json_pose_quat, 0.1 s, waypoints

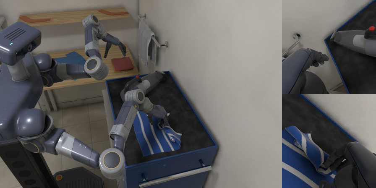R 595 -104 1009, 1 0 -100, 100 0 1, 29, tips 15 25 124, 21 69 125, 4 69 125, -12 70 122, -28 71 109. L 462 333 1178, 0 0 -100, -100 1 0, 96, tips 15 12 123, 21 -106 124, 4 -106 125, -13 -107 122, -28 -104 102. Base. Camera 324 -809 1826, 20 74 -64, 97 -25 0
{"right": {"position": [0.595, -0.104, 1.009], "rotation": [0.006, 0.707, 0.707, 0.004], "gripper": 0.029, "thumb": [0.015, 0.025, 0.124], "index": [0.021, 0.069, 0.125], "middle": [0.004, 0.069, 0.125], "ring": [-0.012, 0.070, 0.122], "little": [-0.028, 0.071, 0.109]}, "left": {"position": [0.462, 0.333, 1.178], "rotation": [0.002, 0.704, -0.710, -0.001], "gripper": 0.096, "thumb": [0.015, 0.012, 0.123], "index": [0.021, -0.106, 0.124], "middle": [0.004, -0.106, 0.125], "ring": [-0.013, -0.107, 0.122], "little": [-0.028, -0.104, 0.102]}, "base": [0.000, 0.000, 0.000]}

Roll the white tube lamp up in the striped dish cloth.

{"right": {"position": [0.616, -0.106, 1.031], "rotation": [0.075, 0.704, 0.703, 0.074], "thumb": [0.015, 0.024, 0.124], "ring": [-0.012, 0.069, 0.122], "little": [-0.027, 0.072, 0.109]}, "left": {"rotation": [0.000, 0.707, -0.707, -0.001]}}
